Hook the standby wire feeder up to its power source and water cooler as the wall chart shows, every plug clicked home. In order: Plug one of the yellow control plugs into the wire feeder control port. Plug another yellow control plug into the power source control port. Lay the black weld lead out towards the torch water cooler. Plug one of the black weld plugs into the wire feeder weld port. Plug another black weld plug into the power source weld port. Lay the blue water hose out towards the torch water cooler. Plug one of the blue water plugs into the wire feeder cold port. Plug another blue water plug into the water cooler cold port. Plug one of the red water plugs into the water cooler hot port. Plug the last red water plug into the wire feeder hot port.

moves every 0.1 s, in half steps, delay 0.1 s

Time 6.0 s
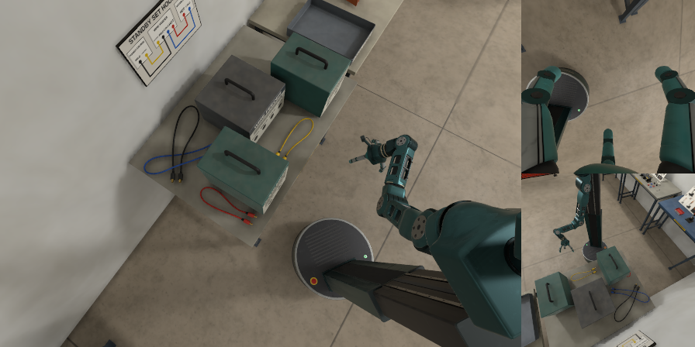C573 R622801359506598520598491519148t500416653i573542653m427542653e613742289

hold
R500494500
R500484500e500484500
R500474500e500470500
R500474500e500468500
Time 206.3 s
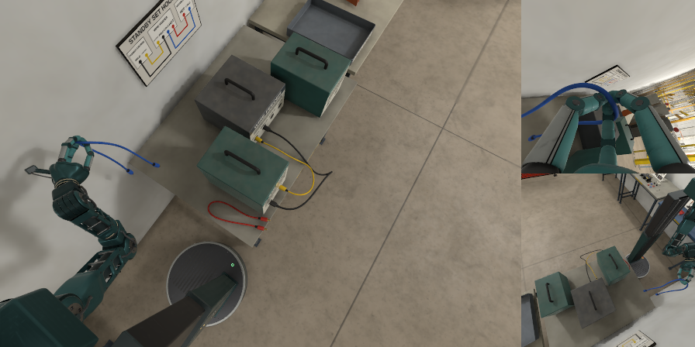C573 R344689334492513599586450513000t500494653i506503652m494503651e370733253

R475484492504492500500
R491494496502496501500
hold
hold
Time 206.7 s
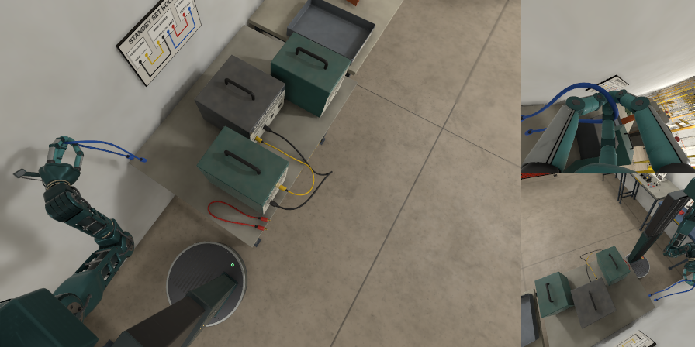C573 R341687333488511599585450516000t500494653i506503652m495503651e369733253

hold
hold
B497500502
B494500505
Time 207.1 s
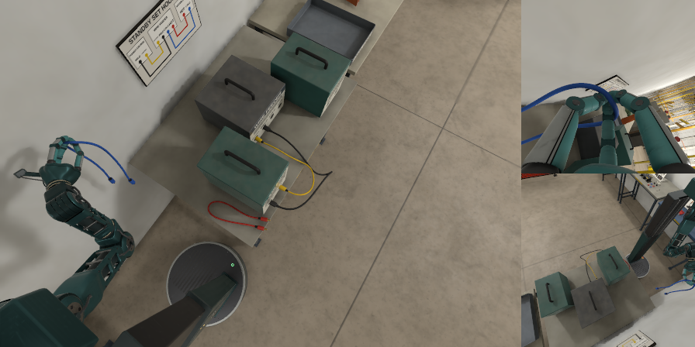C573 R341687333488511599585450516000t500494653i506503652m495503651e369733253

B490500508
B487500511
B483500514
B480500517
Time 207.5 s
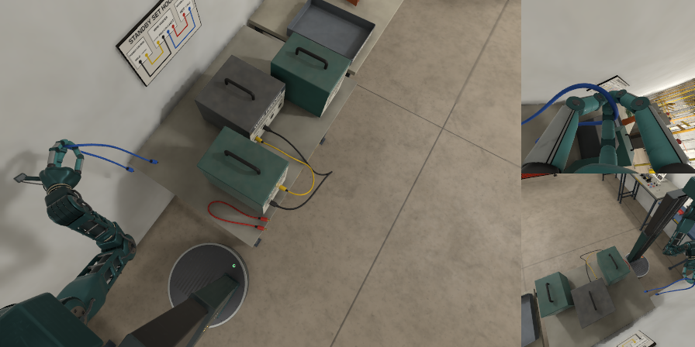C573 R341687328485511598585450518000t500494653i506503652m495503651e372733250

B476500519
B473499522
R501498498 B470499525
B467499526
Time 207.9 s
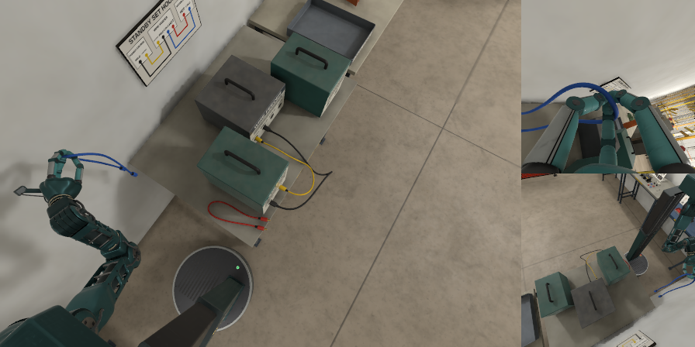C573 R342687318479511597583450524000t500494653i506503652m495503651e377733242

B463499527
B460499531
B457499534
B454498537
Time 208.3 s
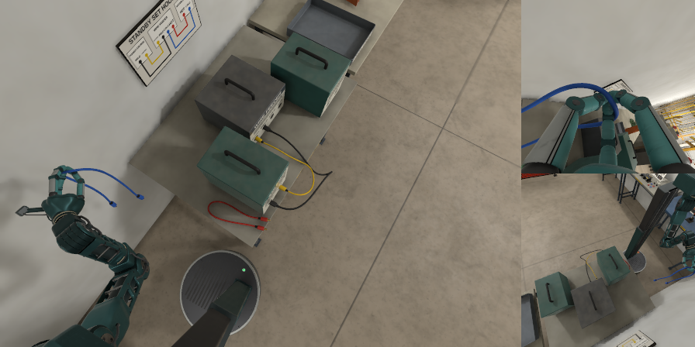C573 R346687304471511595581450531000t500494653i506503652m495503651e388733231

B452498539
R501498498 B449498541
B446498542
B443497545
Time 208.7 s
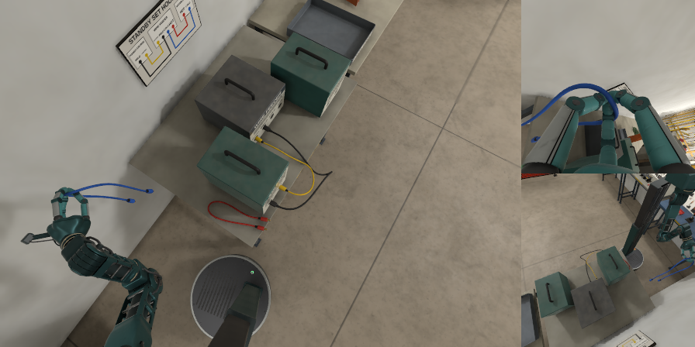C573 R351687286460511591577450540000t500494653i506503652m495503651e402733219

B441497547
B439497548
B436497549
B434497552
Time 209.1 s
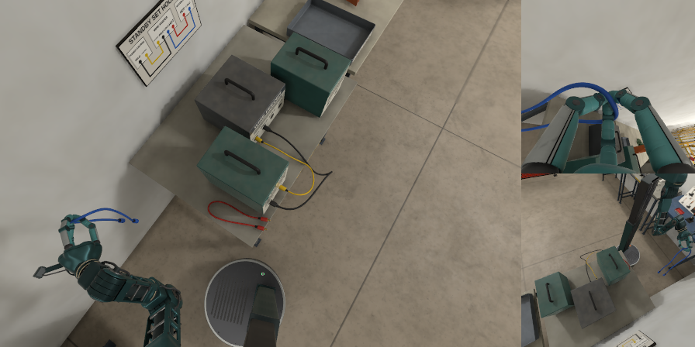C573 R361687266447511584570450551000t500494653i506503652m495503651e420733207

R502500501 B432496554
B431496555
B429496555
B428496556
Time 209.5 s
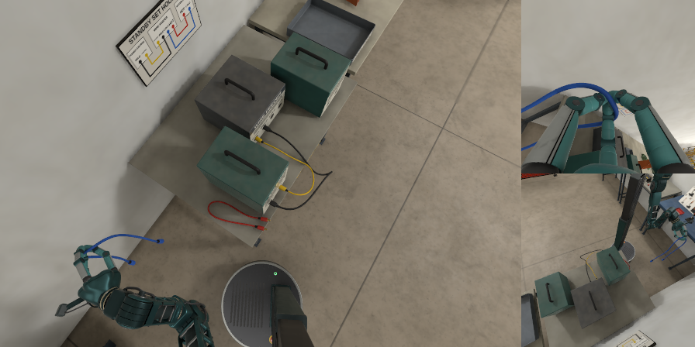C573 R378687242433510573560450562000t500494653i506503652m495503651e444733196

B425496559
B424496559
B424495560
B423495562
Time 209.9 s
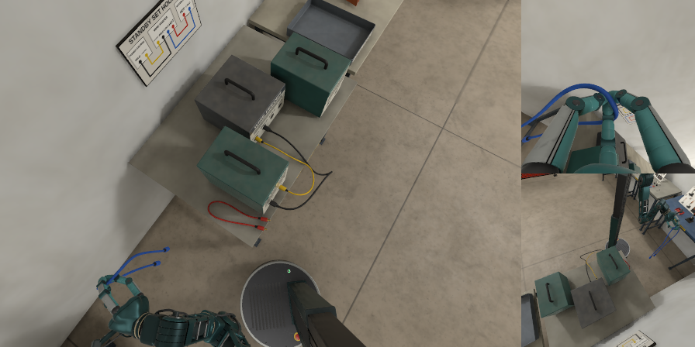C573 R395687225422510562550450571000t500494653i506503652m495503651e471733188

B421495562
B421495561
B421495562
B420495562
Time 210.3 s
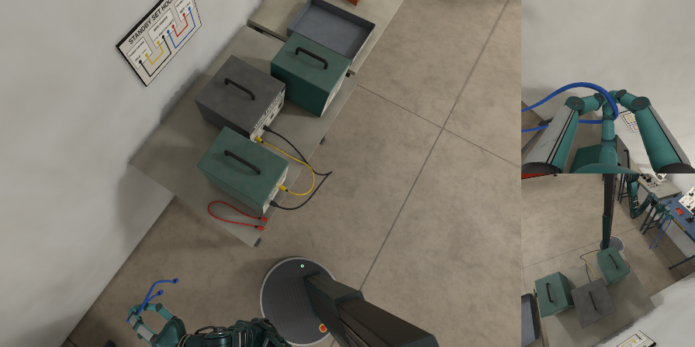C573 R419687208412510547536450579000t500494653i506503652m495503651e500733186

B419495563
B420495563
B420495563
R499500502 B420495563
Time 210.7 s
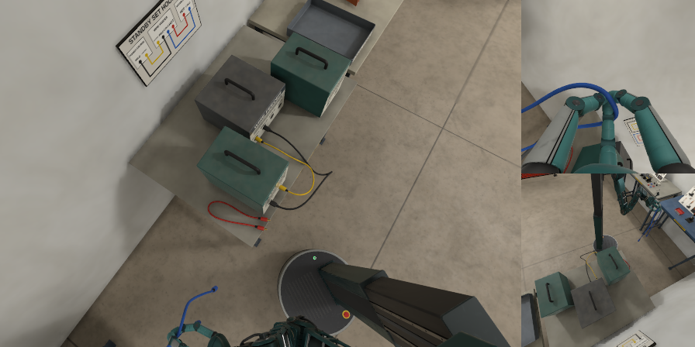C573 R447687195405510530521450584000t500494653i506503652m495503651e530733189

B421495562
B422495561
B422495561
B422495560
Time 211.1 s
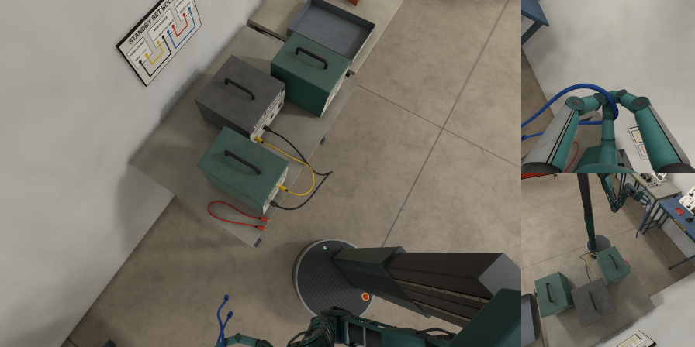C573 R475687188401510512505450587000t500494653i506503652m495503651e558733197

B423495559
B425495557
B427496555
B428496554
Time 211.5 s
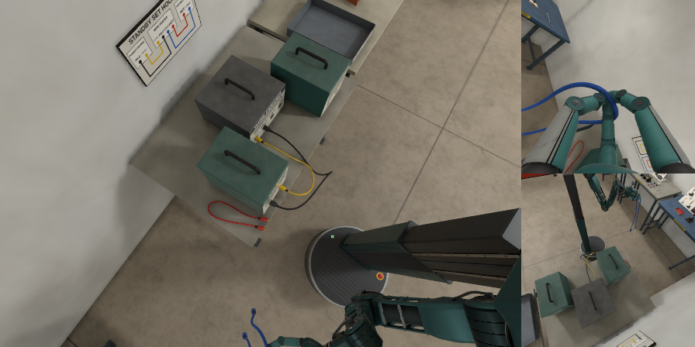C573 R503687186401510494489450586000t500494653i506503652m495503651e584733210

B429496553
B431496552
B433497549
B435497548
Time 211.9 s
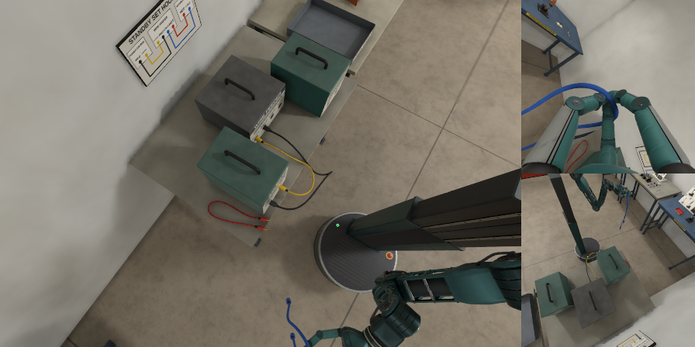C573 R529687189403510478476450583000t500494653i506503652m495503651e604733225

B437497547
B439497546
B442498543
B444498541
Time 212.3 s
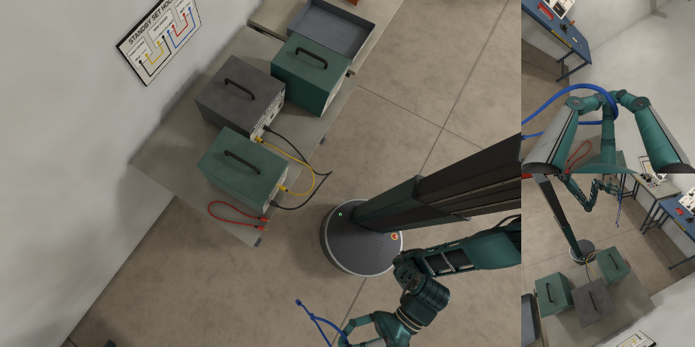C573 R551687195407510464464450579000t500494653i506503652m495503651e621733242

B447498540
B449498539
B452498536
R498500499 B455499533
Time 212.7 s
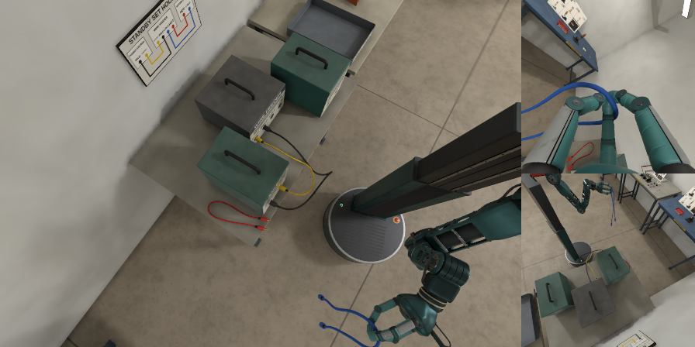C573 R569687203412510453455450574000t500494653i506503652m495503651e632733257

B458499531
B461499529
B464499528
B467499524
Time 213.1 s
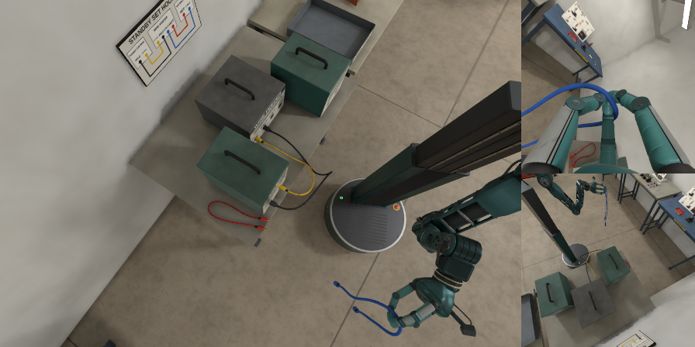C573 R581687210417511446448450570000t500494653i506503652m495503651e640733270

B470500522
R498500499 B474500518
B477500517
R498500499 B480500516
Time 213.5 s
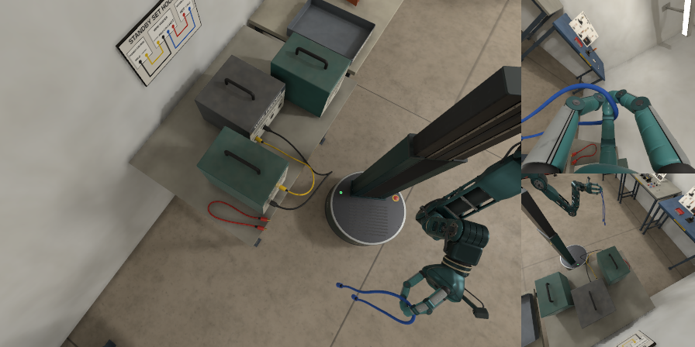C573 R589687216420510441444450566000t500494653i506503652m495503651e644733279

B484500514
B487500511
B491500509
B494500506
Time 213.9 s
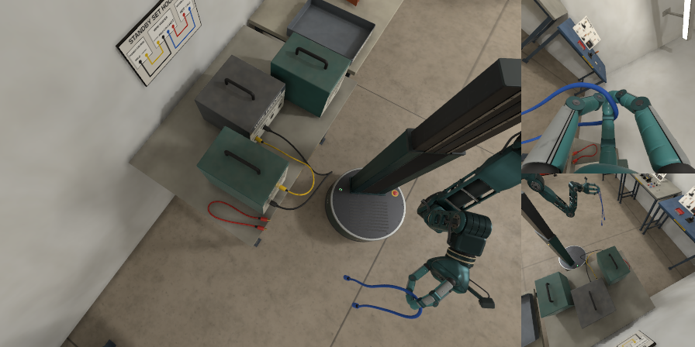C573 R593687219422510438442450565000t500494653i506503652m495503651e646733284

hold
hold
hold
B500500499
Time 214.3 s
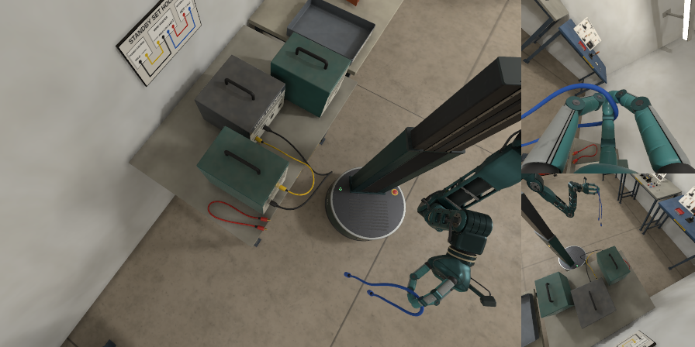C573 R593687219422511438442450564000t500494653i506503652m495503651e646733285

B499500495
B497500486
B495500475
R498498504 B492500464
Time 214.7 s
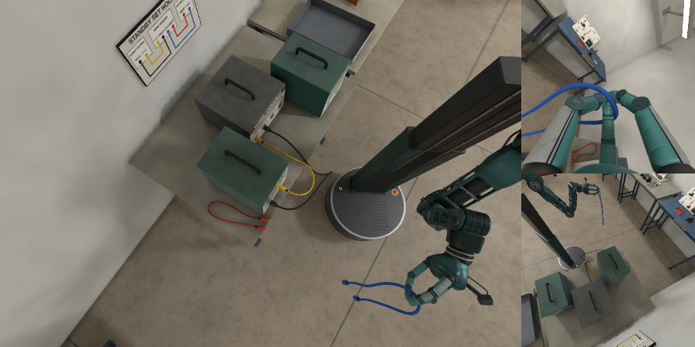C573 R590687223420511441444450566000t500494653i506503652m495503651e644733287

B490500454
B488501444
R498498504 B487501436
R498500504 B485501430
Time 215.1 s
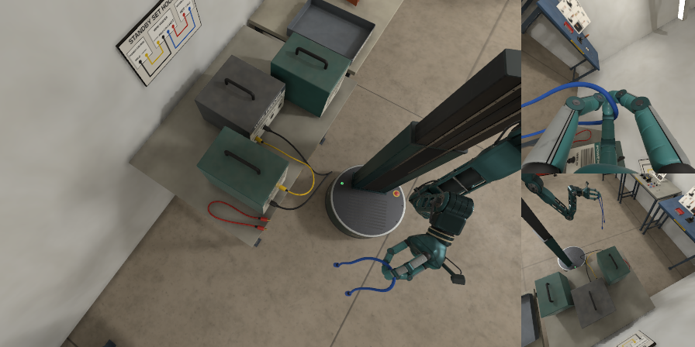C573 R574687243412511454455450574000t500494653i506503652m495503651e638733297

B484501424
B483501419
B482501416
B482502414
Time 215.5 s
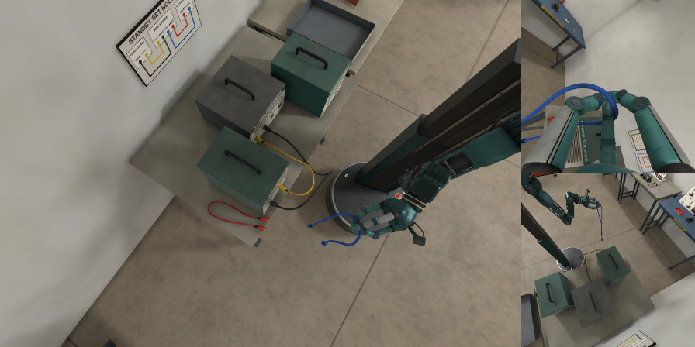C573 R557687275404511474472450582000t500494653i506503652m495503651e632733314

R502498501 B482502413
B483502416
B483501421
B484501425
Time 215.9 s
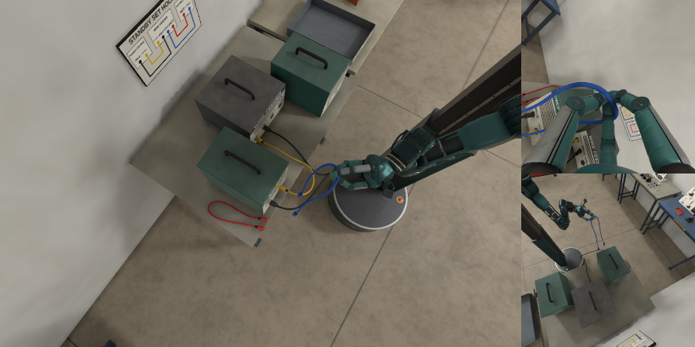C573 R547687313401511498493450586000t500494653i506503652m495503651e629733332

B485501431
B487501437
B489501446
R502500496 B491501456
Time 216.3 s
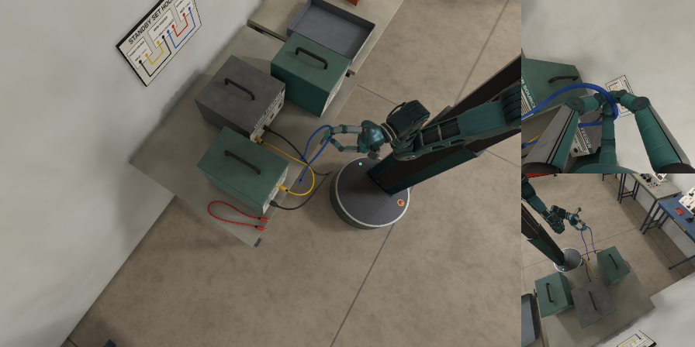C573 R547687345402511517510450586000t500494653i506503652m495503651e630733347

R500500496 B492501467
R500500496 B495501478
B497500489
R500500496
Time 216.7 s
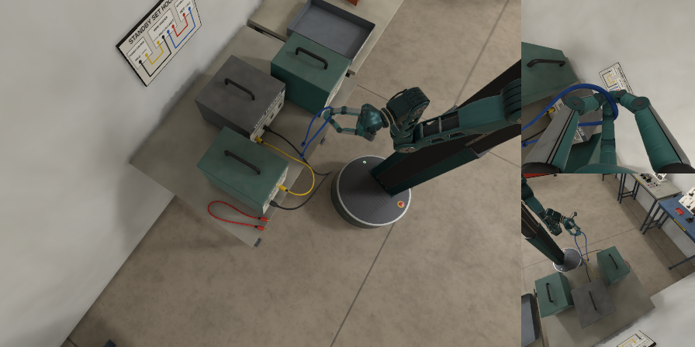C573 R548687354403511523515450585000t500494653i506503652m495503651e632733352

hold
hold
hold
hold
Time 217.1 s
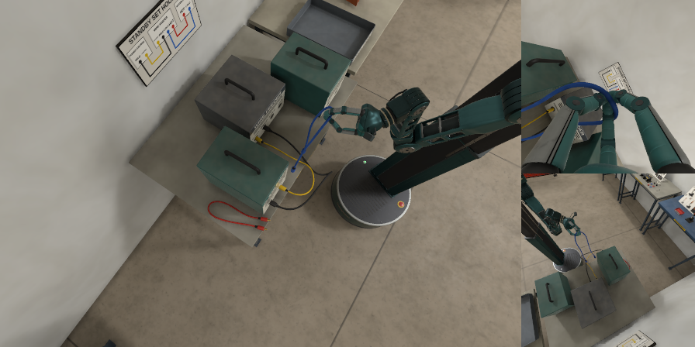C573 R548687353403511523515450585000t500494653i506503652m495503651e632733352

hold
R498500516500502500500
R493502532499504497500
R490502546499506497500
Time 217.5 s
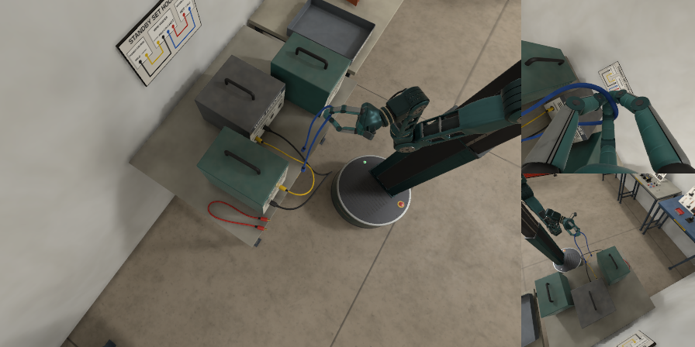C573 R547687358404512525516450585000t500494653i506503652m495503651e631732354

R488502554499506497500
R486502559499508497500
R486502566500508496500
R484502576498510495500
